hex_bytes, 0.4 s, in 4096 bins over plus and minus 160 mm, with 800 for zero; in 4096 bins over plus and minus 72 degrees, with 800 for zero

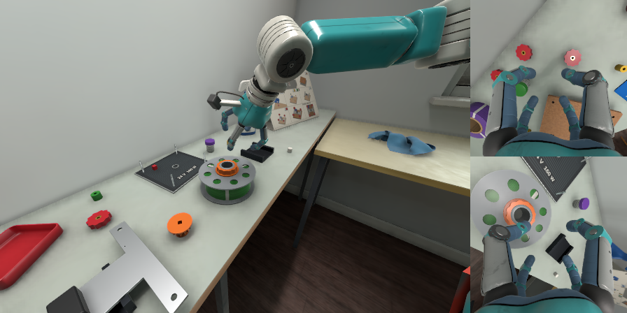R 12 163 385, -28 85 44, 51 -26 82, 74, tips 0 -44 123, 44 0 123, 0 44 122, -44 0 123. L -550 190 -60, -15 98 15, 54 -5 84, 56, tips 0 35 123, 35 0 123, 0 -35 123, -35 0 123. Base. Head -32 30. Camera 1238, 0 50 87, 100 0 0

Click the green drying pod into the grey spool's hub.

80080080080080080068C80080080080080080080080080080080080090E4428A284F6DF7FD8E2800800800800800800800800800800800800800800800800800
